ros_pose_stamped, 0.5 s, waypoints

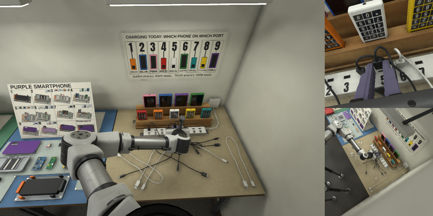R 780 -97 63, 82 0 -57, 0 -100 0, 15. Base. Head -3 44. Camera 252 -4 725, 72 -3 -69, -5 -100 0
pose: {position: {x: 0.7797, y: -0.0972, z: 0.0631}, orientation: {x: 0.885, y: 0.001, z: 0.466, w: 0.002}}
gripper: {position: 0.0146}
base: {forward: 0.0000, left: 0.0000, turn_left: 0.000}
head: {pan: -0.047, tilt: 0.767}

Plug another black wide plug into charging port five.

pose: {position: {x: 0.7807, y: -0.0985, z: 0.0580}, orientation: {x: 0.867, y: -0.003, z: 0.498, w: 0.006}}
gripper: {position: 0.0000}
